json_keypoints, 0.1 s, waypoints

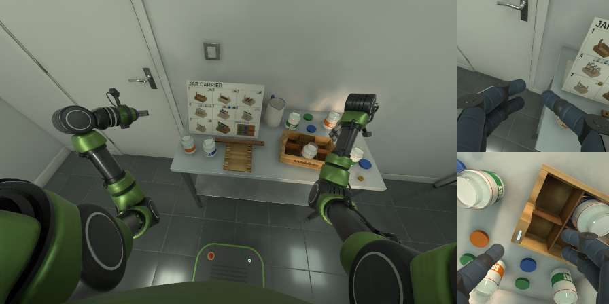R 664 -469 187, 12 -2 -99, -36 93 -6, 67, tips 0 -43 145, 12 42 147, -12 41 146. L 563 417 330, 74 20 -64, 26 -97 0, 18, tips 0 18 145, 12 -17 147, -12 -17 147. Base. Head 6 55. Camera 107 7 788, 56 6 -83, 10 -99 0
{"right": {"points": [649.9, -466.6, 306.6, 679.6, -510.0, 190.2, 648.6, -428.6, 184.7], "thumb": [0.0, -42.7, 145.2], "index": [11.5, 41.7, 146.7], "middle": [-11.5, 41.4, 146.5]}, "left": {"points": [473.9, 393.4, 407.6, 567.6, 398.6, 330.5, 557.8, 435.2, 330.4], "thumb": [0.0, 18.3, 145.4], "index": [11.5, -16.7, 146.8], "middle": [-11.5, -16.7, 146.6]}, "base": [0.0, 0.0, 0.000], "head": [0.101, 0.967]}

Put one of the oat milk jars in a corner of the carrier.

{"right": {"points": [626.9, -498.3, 295.2, 647.6, -544.3, 177.8, 615.8, -462.7, 173.0], "thumb": [0.0, -42.0, 145.1], "index": [11.5, 42.4, 146.7], "middle": [-11.5, 41.8, 146.5]}, "left": {"points": [473.2, 394.3, 407.3, 567.0, 399.5, 330.3, 557.7, 435.5, 330.4], "thumb": [0.0, 18.3, 145.3], "middle": [-11.5, -16.6, 146.6]}, "base": [0.4, -0.6, 0.000]}
